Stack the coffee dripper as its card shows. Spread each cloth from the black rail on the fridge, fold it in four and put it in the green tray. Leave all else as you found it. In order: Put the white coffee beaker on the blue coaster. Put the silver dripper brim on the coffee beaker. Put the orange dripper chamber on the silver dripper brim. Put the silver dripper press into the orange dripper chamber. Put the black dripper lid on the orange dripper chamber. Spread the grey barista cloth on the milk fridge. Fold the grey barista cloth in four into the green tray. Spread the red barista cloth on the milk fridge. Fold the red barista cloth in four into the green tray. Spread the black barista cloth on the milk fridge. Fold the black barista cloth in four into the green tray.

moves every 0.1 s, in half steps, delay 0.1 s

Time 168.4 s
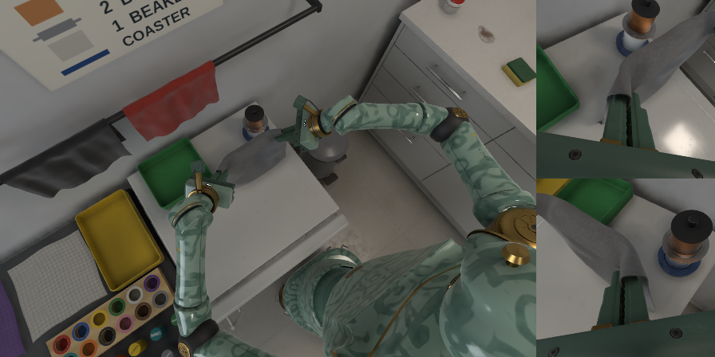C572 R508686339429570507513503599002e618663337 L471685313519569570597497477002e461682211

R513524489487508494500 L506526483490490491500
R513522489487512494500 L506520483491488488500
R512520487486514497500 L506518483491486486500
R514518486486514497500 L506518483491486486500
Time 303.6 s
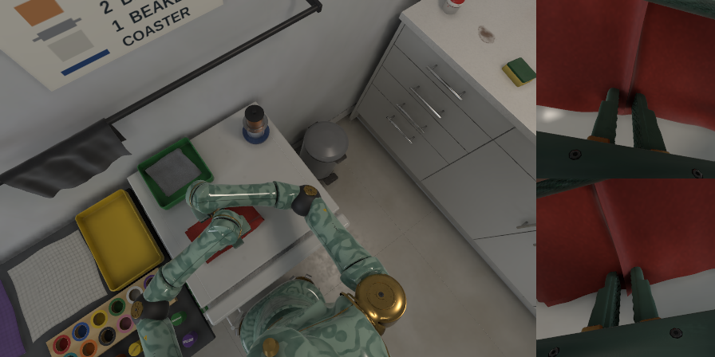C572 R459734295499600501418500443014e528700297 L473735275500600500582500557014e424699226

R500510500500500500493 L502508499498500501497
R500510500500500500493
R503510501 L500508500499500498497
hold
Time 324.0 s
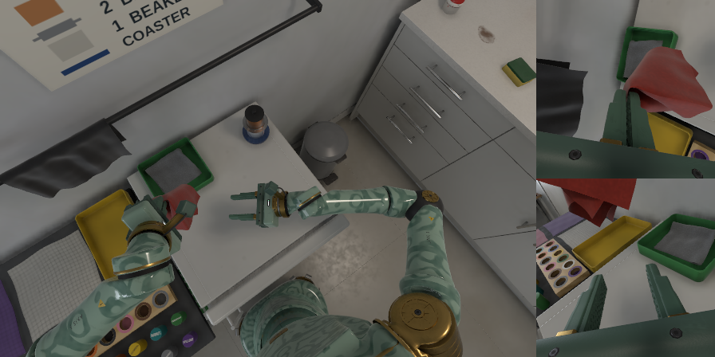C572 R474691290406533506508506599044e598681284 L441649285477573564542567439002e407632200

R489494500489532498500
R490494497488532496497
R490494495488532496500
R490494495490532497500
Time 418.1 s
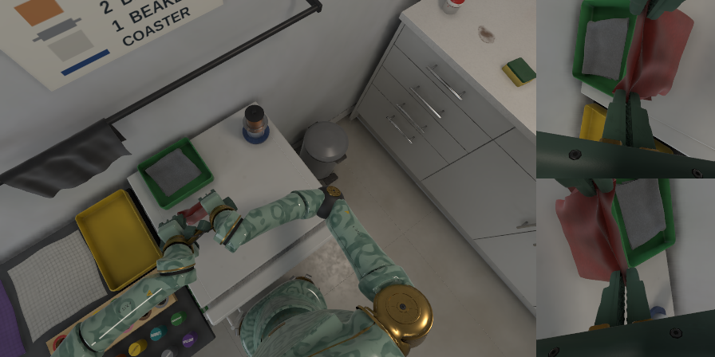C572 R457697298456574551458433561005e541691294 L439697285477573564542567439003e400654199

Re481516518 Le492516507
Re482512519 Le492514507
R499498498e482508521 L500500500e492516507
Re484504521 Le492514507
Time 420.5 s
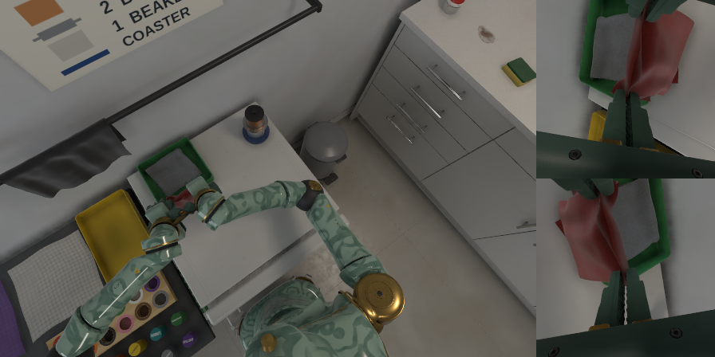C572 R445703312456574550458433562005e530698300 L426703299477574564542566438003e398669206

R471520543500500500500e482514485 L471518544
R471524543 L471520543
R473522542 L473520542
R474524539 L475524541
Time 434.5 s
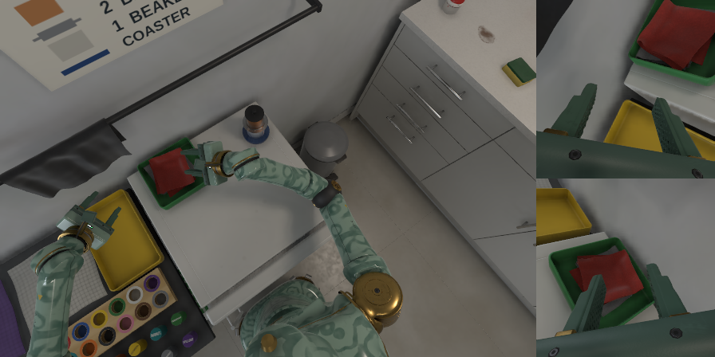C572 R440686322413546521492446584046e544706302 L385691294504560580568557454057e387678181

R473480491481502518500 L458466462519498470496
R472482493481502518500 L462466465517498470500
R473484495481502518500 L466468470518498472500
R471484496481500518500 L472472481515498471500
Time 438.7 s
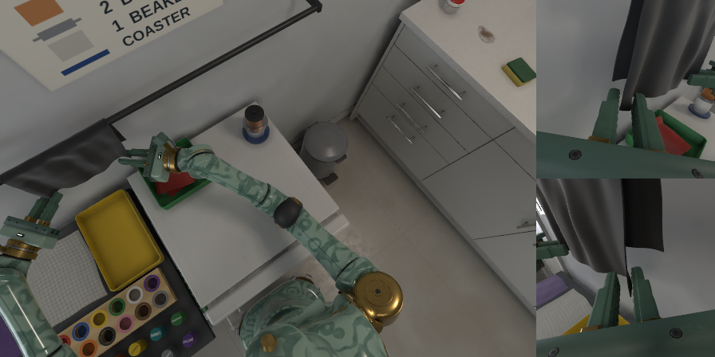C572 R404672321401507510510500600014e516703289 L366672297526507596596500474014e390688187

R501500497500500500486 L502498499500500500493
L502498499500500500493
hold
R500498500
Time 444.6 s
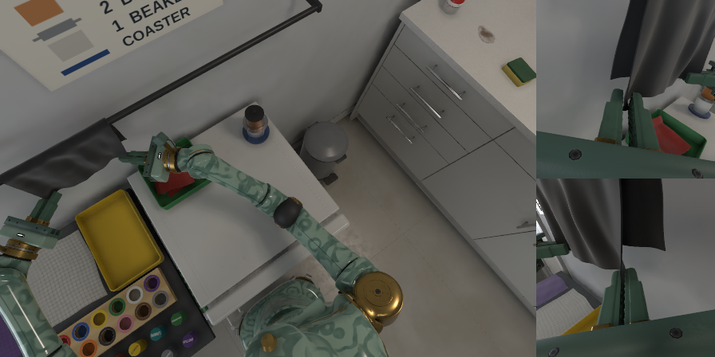C572 R404671320401508510510500600002e516703289 L366672297526507596596500474008e390688186

R517484477502502499500e505516496 L518484474498498501500
R521480471 L522478467
R525476463499502498500 L527474458498498501500
R527474463499504498500 L531474457498496501500
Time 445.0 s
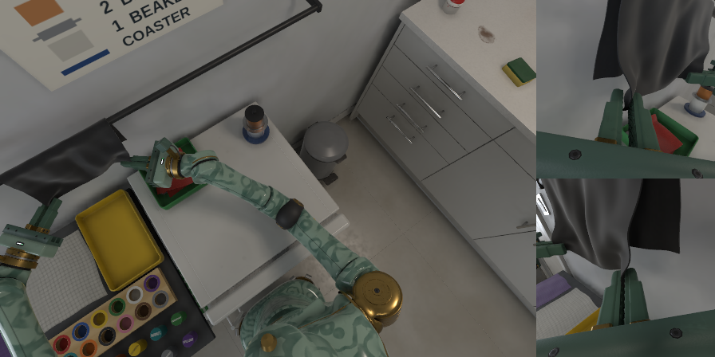C572 R408668314401508511511500599002e518707288 L371668290524508597597500476008e387688176

R527474463 L531474457
R523476464499502498500 L528476460498500501500
R521480469499502498500 L524478466498500501500
R518482474 L519480472498498501500
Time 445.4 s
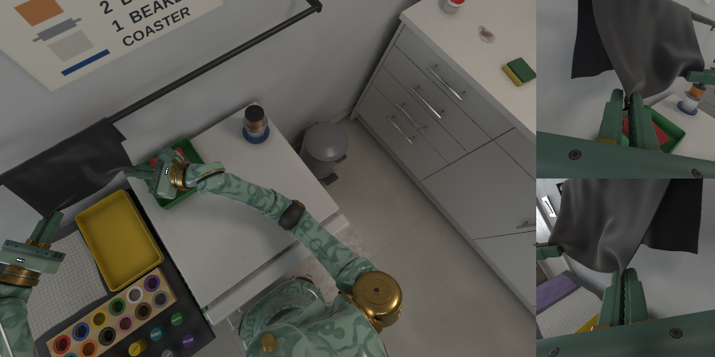C572 R414663306401509513513500599002e519709288 L377663281522510597597500478008e386685165

R514486480501502497500 L517486477
R511488483 L513490483
R507492489500500500500 L507494491
hold
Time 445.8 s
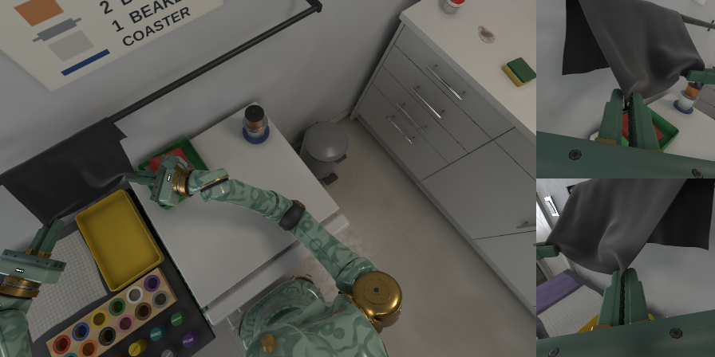C572 R416660303402510514514499599002e519709288 L379661278521510597598500479008e386683160

R501500502
hold
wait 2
R502498499 L501496497
R503490497e502490499 L501488497e503500503
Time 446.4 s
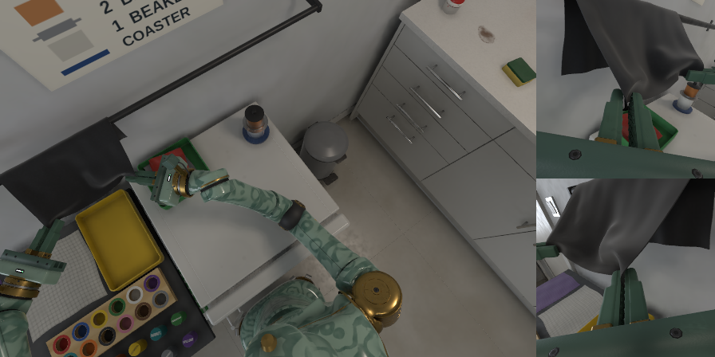C572 R416661303402510514514500599002e519709288 L379661278522511597598500478008e386683161

R502474495e509472501 L503474497501500502500e507498508
R502460495e513454502 L505462496e510490511
R505452496e515444501 L503452497e511480513
R503446497e513438502 L501446497e512474517
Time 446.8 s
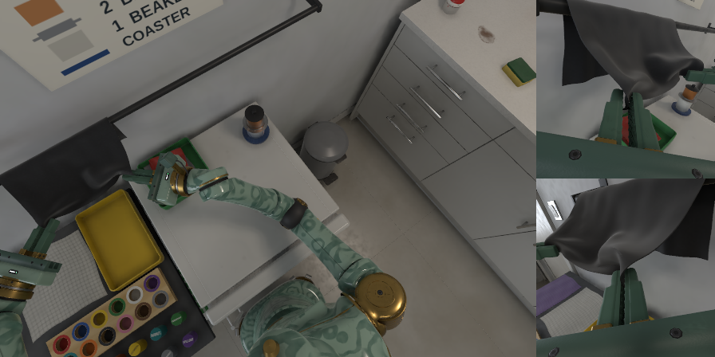C572 R416654302402510514514499599002e521699288 L380654277522510597598501478008e388681163

R502450499503500501500e512442498 L502452499e511472513
R502458499e511450494 L502458499e512470509
R502462499e511452494 L500460500e511470507
R502460499e509450495 L500460500e512470509
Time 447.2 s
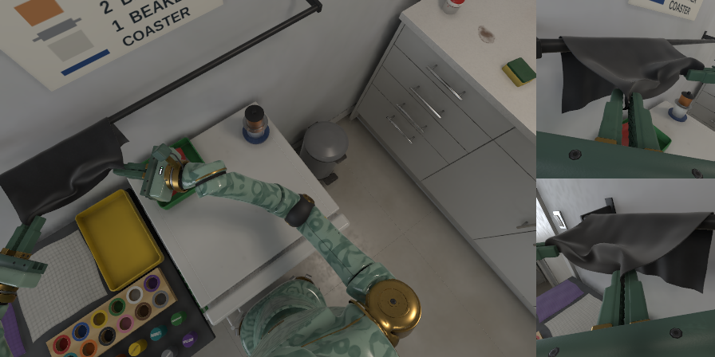C572 R417643302401509514514499599002e523687287 L380643277522510597598501478008e390674166

R500462500e509450495 L502462499e511470507
R500462500e508452493 L500462500e511468507
R502460499e508450493 L500460500e512468509
R502462499e508450493 L500462500e512468509
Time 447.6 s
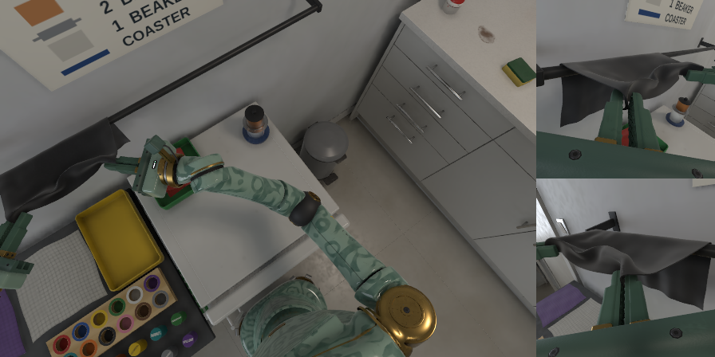C572 R416635302401509514514499599002e525676286 L380635277522510597598501478008e393667168

R500460500e509448495 L502460499e512466509
R501464502497500499500e507450495 L500464500e512468509
R501470502e508456493 L501470502e512472510
R501482502e509468495 L499482503e513482508
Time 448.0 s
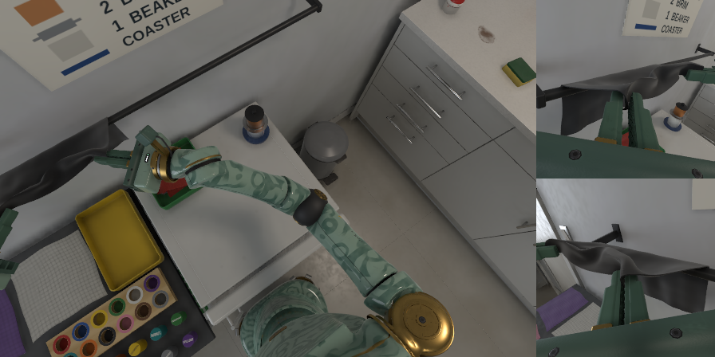C572 R416627303401510514514500599002e527665285 L380627277522511597598501478008e396660170

R500496500e506486498 Le508496505
R500500500 L500500500
hold
hold
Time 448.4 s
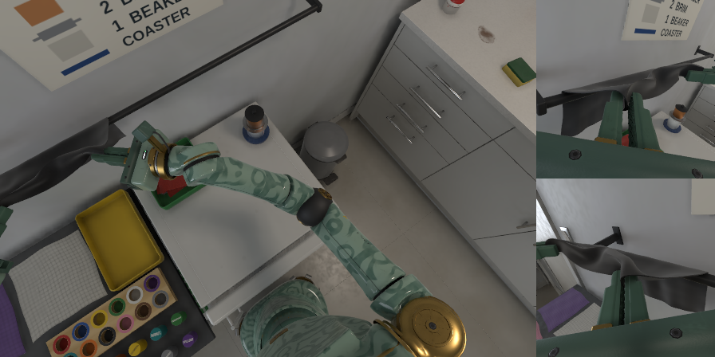C572 R416626303402510514514500599002e528663284 L379626278521511597598501478008e397659171

hold
hold
hold
R507492489499502498500 L507492489497498499500
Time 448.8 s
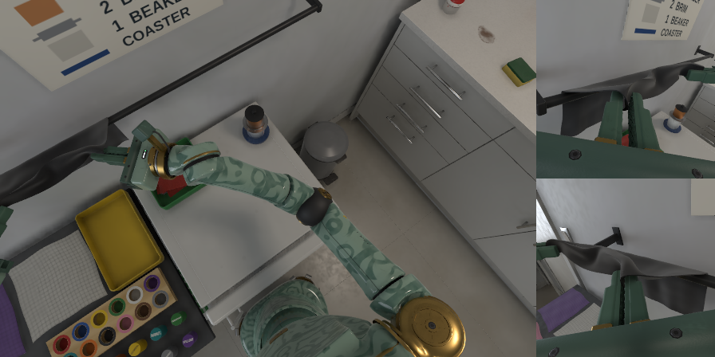C572 R416626303402510514514500599002e528663284 L379626278521511597598501478008e397659171

R514486480499504498500 L514484480
R523478468501506496500 L520478467496496501500
R527474463500506494500 L526474461494494502500
R529472457498506494500 L531472457494494500500
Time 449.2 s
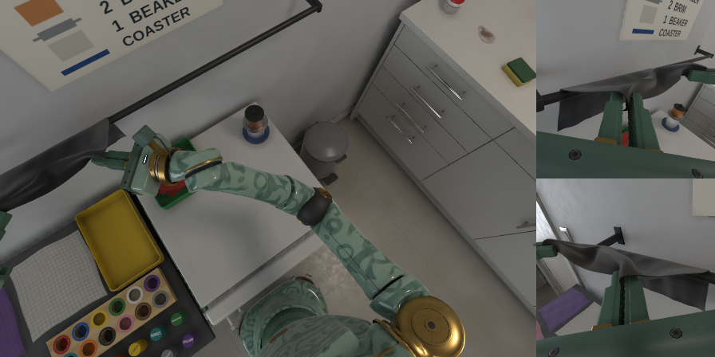C572 R420622298402513517517500599002e528663285 L383623273518513597598500481008e395657164

R530470455498508494500 L532470454494494500500
R532468454499508492500 L532470452494494500500
R532470452499506492500 L533470452492496501500
R533472450497506492500 L535470451492496501500
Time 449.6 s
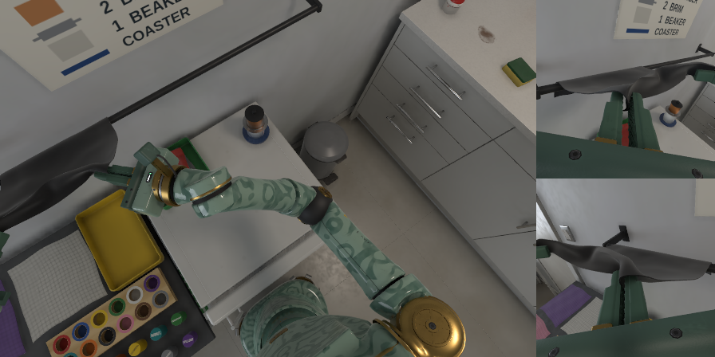C572 R427616288404518522522500597002e527660285 L390616263513518597599499487008e393652153

R533472452497506491500 L534474454492496501500
R534480460498504488500 L534482460490498502500
R535492472498502488500 L537492472488498502500
R537510491497500486500 L539508490486500503500
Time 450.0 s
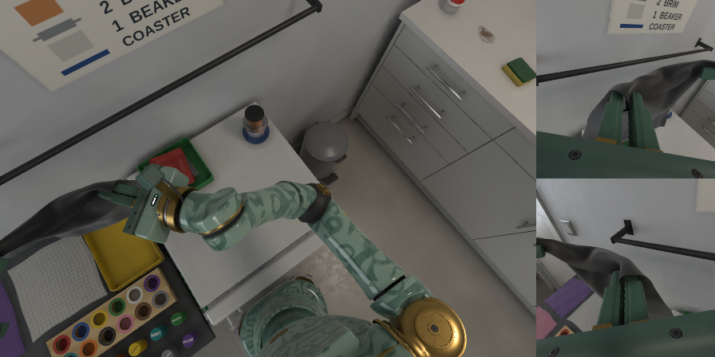C572 R434612278407525525526500597002e526655286 L397612253510525596599499490008e393646146

R541526508496500484500 L543526508484502502500
R542536521495498485500 L542536523484502502500
R541540530495498487500 L541540530485504501500
R538540535496498489500 L540538534488504502500
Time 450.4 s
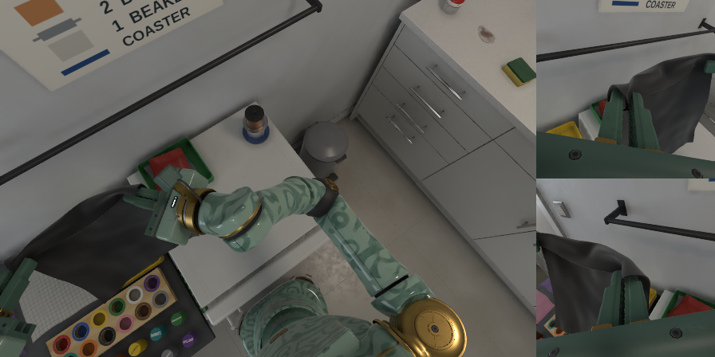C572 R443618281410536524525500597002e533657290 L406618256510536593599500489008e393645151

R537538538498498488500 L539536537490502502500
R536536540498498490500 L538536539492502501500
R537536542497498491500 L536536540492504501500
R537536542497498492500 L536536540492504501500
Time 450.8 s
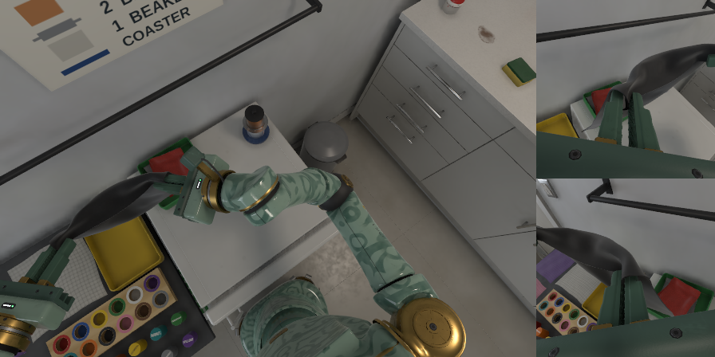C572 R451627290412543521523500597002e543661293 L414627265512543589599500487008e393647161

R536536540499498492500e538524505 L536534540492502501500
R536536540498496490500e536522504 L538534539492502503500
R536536540498498490500 L536536540492502503500
R531540540497498492500 L531538540490502502500
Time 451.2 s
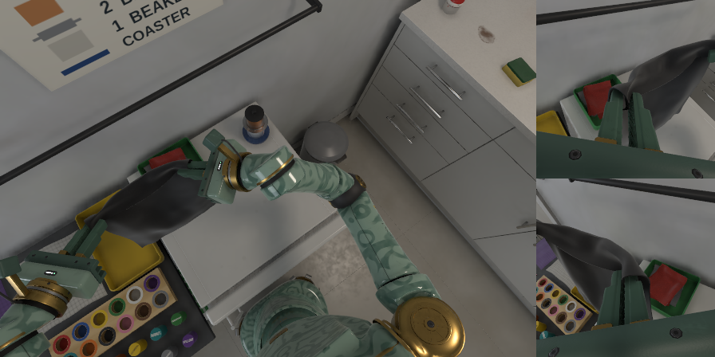C572 R459635299415549518521500598002e552666294 L422635274513549586599500485008e395648171

R529542538497498492500 L529540538492504501500
R522546537498498490500 L522546537492502501500
R514550533498498490500 L514550533492502501500
R508548529499500492500 L510548528494502502500
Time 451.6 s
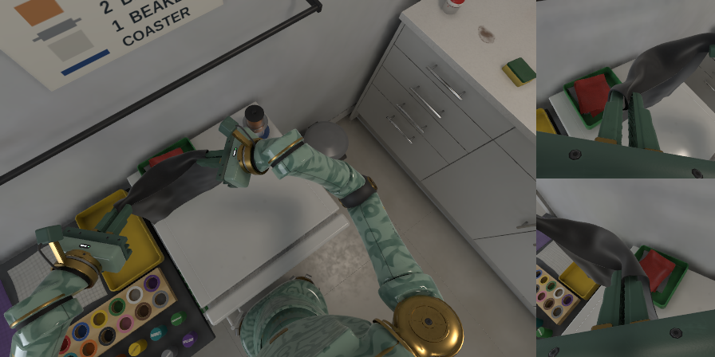C572 R464645308418555516519500598002e558670294 L427645283514555582599500483008e398651180

R507544525500500494500e507524491 L507544525494502502500
R506536521499500496500 L505536519494500500500
R504532518499500496500 L504532518496500501500
R505526513501500496500 L503524514498500501500
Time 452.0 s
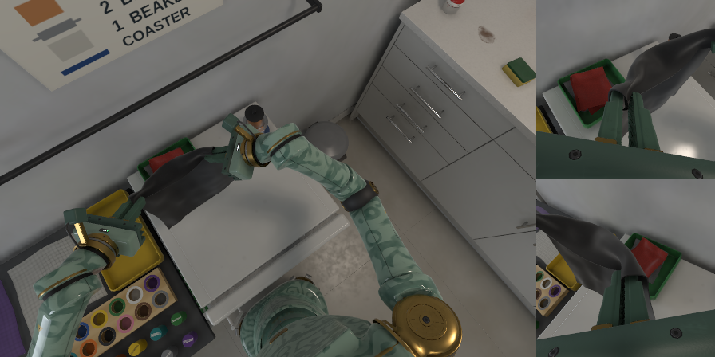C572 R465655314420558515519500598002e559674292 L429654288515559579598499482008e400654184

R503518509 L503518509498500501500
R502508506499500498500 L501508504498500501500
hold
hold
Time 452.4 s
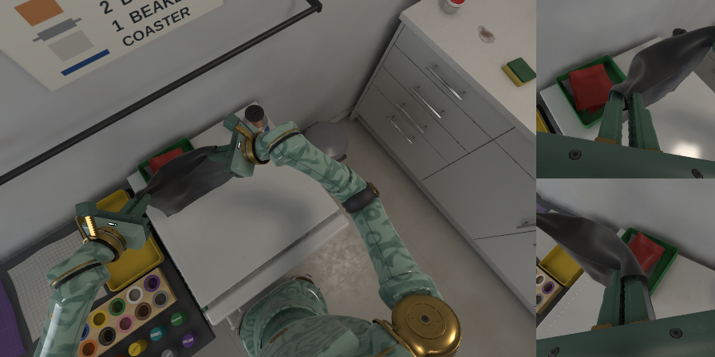C572 R466658316421560515519500598002e560675292 L429658290514560578598500482008e400655185

hold
hold
hold
hold
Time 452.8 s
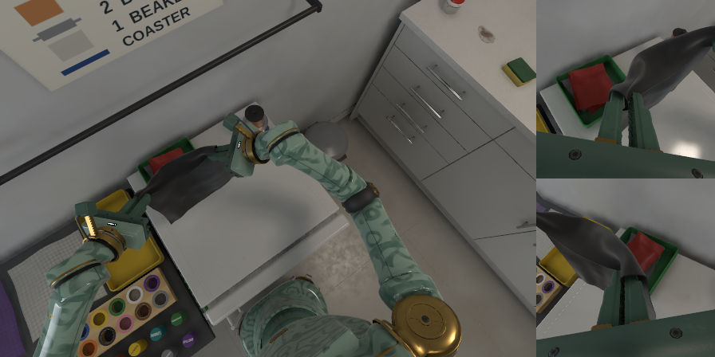C572 R466658316422560515519500598002e560675292 L429658290514560579598500482008e400655185

hold
hold
hold
hold
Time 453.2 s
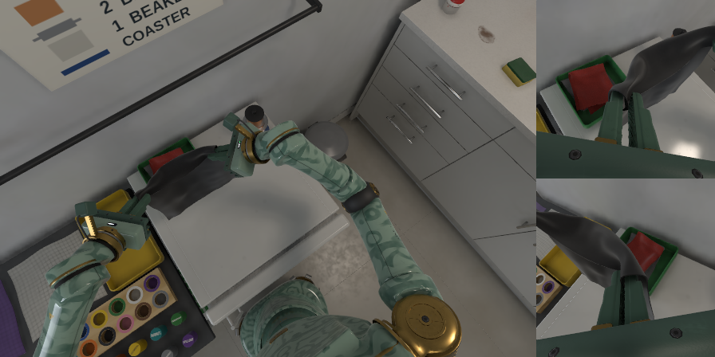C572 R466658316422560515519500598002e560675292 L429658290514560579598500482008e400655185

hold
hold
hold
hold
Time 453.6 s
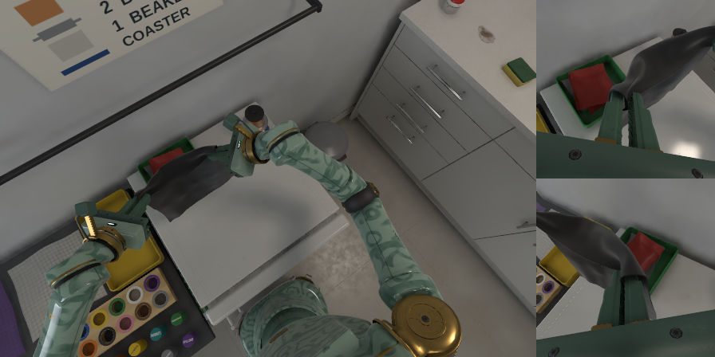C572 R466658316422560515519500598002e560675292 L429658290514560579598500482008e400655185

hold
hold
hold
hold
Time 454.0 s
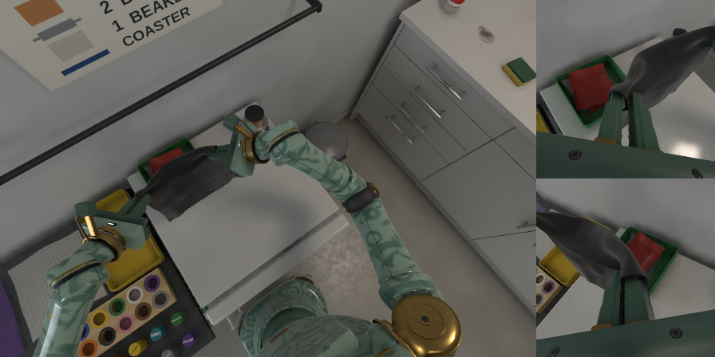C572 R466658316422560515519500598002e560675292 L429658290514560579598500482008e400655185

hold
hold
hold
hold
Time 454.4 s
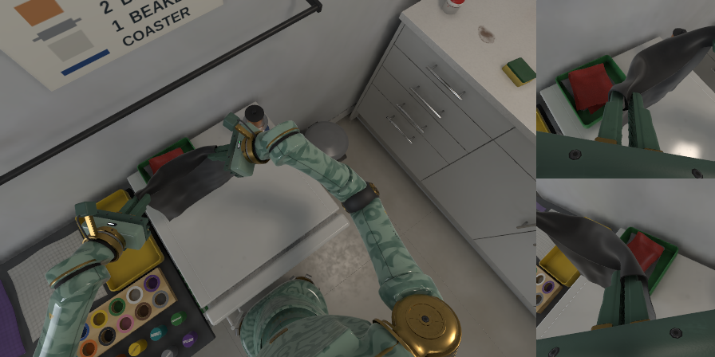C572 R466658316422560515519500598002e560675292 L429658290514560579598500482008e400655185

hold
hold
hold
R499508503500498500500 L499510503
R496520506499498498500 L496520506498502501500
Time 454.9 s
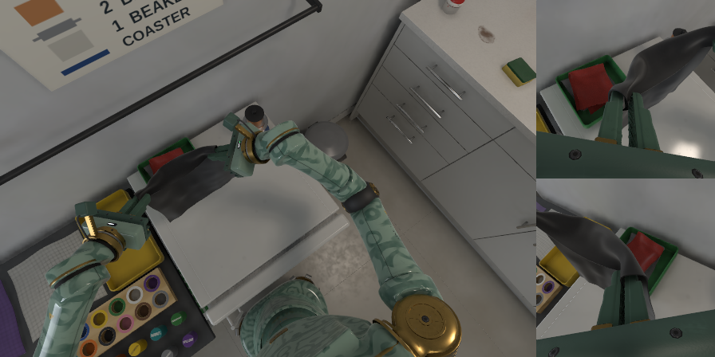C572 R466658316421560515518500598002e560675292 L429658290514560579598500482008e401656185

R493532511501498496500 L493532509496502501500
R491540512500498494500 L491540512496502501500
R491548510498498494500 L493548511494502502500
R493552509500496494500 L493550509494504500500
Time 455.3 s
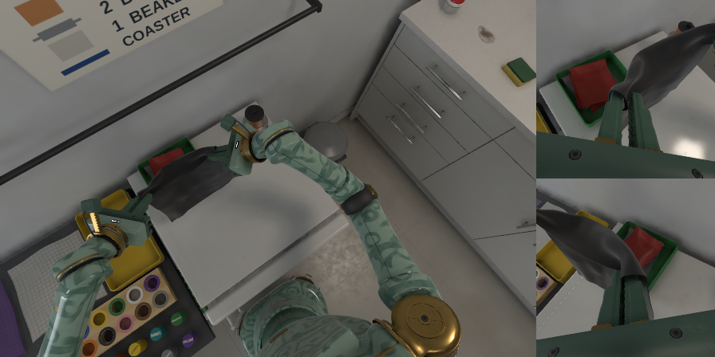C572 R464666318423563513517500599002e559678291 L427666293515563576598500481008e402659186

R498554505499494492500e495520487 L496554506492506501500
R502554499499492492500 L500556500492506503500
R506550494497494492500 L504550494492504501500
R507542489494498494500 L507544489490502497500
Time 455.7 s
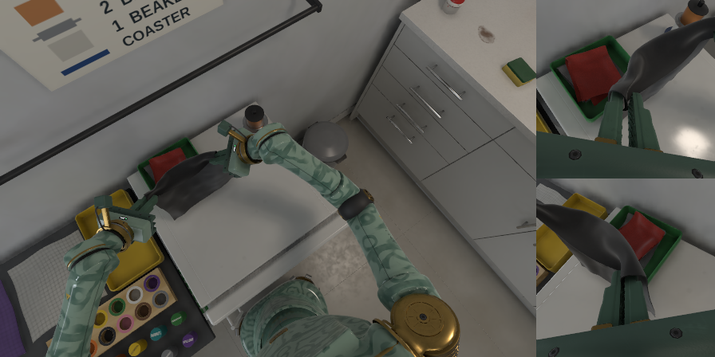C572 R463679319427567509512500599002e559682288 L426678294518567572597500477008e403663187

R510532486490504495500 L508532487491498493500
R512524485488508496500 L510524486492492490500
R513520484486512497500 L513520483491488488500
R513518483484512497500 L512518481491488488500
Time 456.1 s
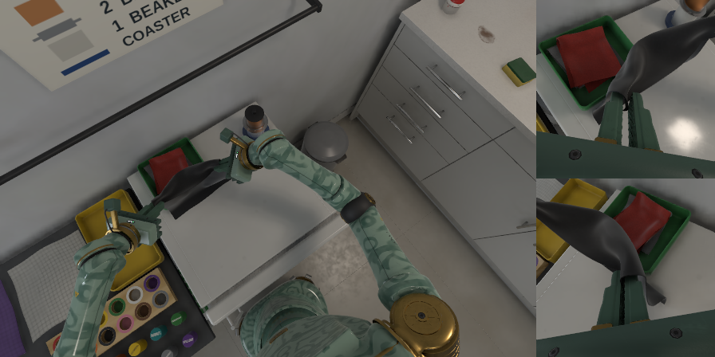C572 R465685317429571506516508598002e562684287 L428685291519571568598492480008e403665185

R511516483484512497500 L510516481491488488500
R511516483486512497500 L511516483493488486500
R513516483486514497500 L513516483493488486500
R513514483484514497500 L511516483491488486500
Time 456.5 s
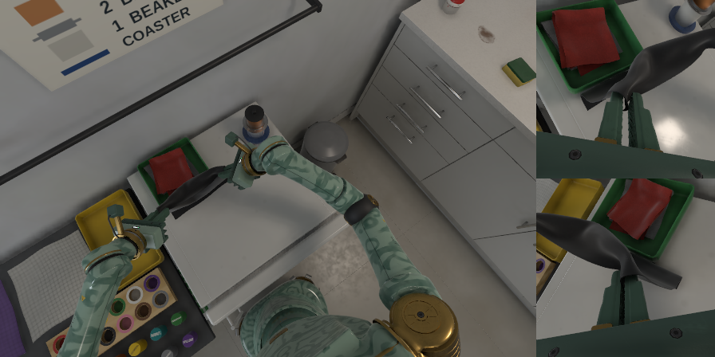C572 R468690313432573505526518595002e564686286 L431690287520573566598481490008e403667183

R513516483484512497500 L510516481491486486500
R513516483484512497500 L512516481491486488500
R511516483484512497500 L513516483491488488500
R511516483484512497500 L513516483493488486500
